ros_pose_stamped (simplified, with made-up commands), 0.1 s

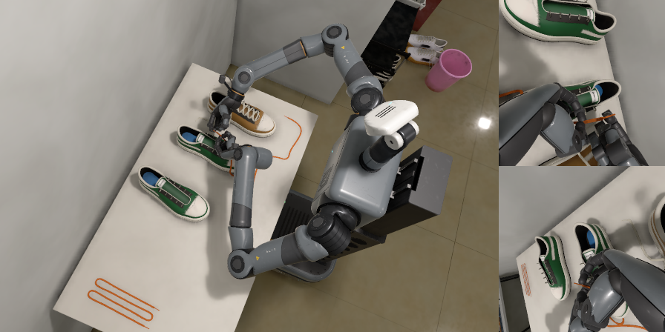R 524 -30 174, -28 95 -14, 53 4 -85, 3, tips 17 32 108, 25 60 109, 6 44 74, -13 40 66. L 512 -43 128, 64 -72 -27, -30 -55 78, 0, tips 17 -39 107, 24 -50 109, 6 -45 64, -14 -42 56. Base. Camera 324 526 1452, 3 -35 -93, -92 -38 11
right_pose: {position: {x: 0.5242, y: -0.0298, z: 0.1745}, orientation: {x: -0.689, y: -0.304, z: -0.085, w: 0.652}}
right_gripper: {position: 0.0035}
right_thumb: {thumb_x: 0.0171, thumb_y: 0.0322, thumb_z: 0.1078}
right_index: {index_x: 0.0251, index_y: 0.0602, index_z: 0.1091}
right_middle: {middle_x: 0.0056, middle_y: 0.0441, middle_z: 0.0742}
right_ring: {ring_x: -0.0131, ring_y: 0.0403, ring_z: 0.0663}
left_pose: {position: {x: 0.5124, y: -0.0435, z: 0.1281}, orientation: {x: 0.795, y: 0.035, z: 0.379, w: 0.472}}
left_gripper: {position: 0.0000}
left_thumb: {thumb_x: 0.0170, thumb_y: -0.0394, thumb_z: 0.1074}
left_index: {index_x: 0.0242, index_y: -0.0499, index_z: 0.1088}
left_middle: {middle_x: 0.0056, middle_y: -0.0451, middle_z: 0.0636}
left_ring: {ring_x: -0.0135, ring_y: -0.0424, ring_z: 0.0564}
base: {forward: 0.0000, left: 0.0000, turn_left: 0.000}

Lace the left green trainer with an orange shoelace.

right_pose: {position: {x: 0.5243, y: -0.0324, z: 0.1743}, orientation: {x: -0.691, y: -0.304, z: -0.084, w: 0.651}}
right_gripper: {position: 0.0036}
right_thumb: {thumb_x: 0.0172, thumb_y: 0.0318, thumb_z: 0.1078}
right_index: {index_x: 0.0254, index_y: 0.0602, index_z: 0.1092}
right_middle: {middle_x: 0.0056, middle_y: 0.0441, middle_z: 0.0744}
right_ring: {ring_x: -0.0135, ring_y: 0.0402, ring_z: 0.0663}
left_pose: {position: {x: 0.5123, y: -0.0435, z: 0.1284}, orientation: {x: 0.795, y: 0.035, z: 0.379, w: 0.472}}
left_thumb: {thumb_x: 0.0178, thumb_y: -0.0437, thumb_z: 0.1054}
left_index: {index_x: 0.0233, index_y: -0.0455, index_z: 0.1059}
left_middle: {middle_x: 0.0056, middle_y: -0.0451, middle_z: 0.0635}
left_ring: {ring_x: -0.0133, ring_y: -0.0417, ring_z: 0.0570}
base: {forward: -0.0001, left: 0.0000, turn_left: 0.000}
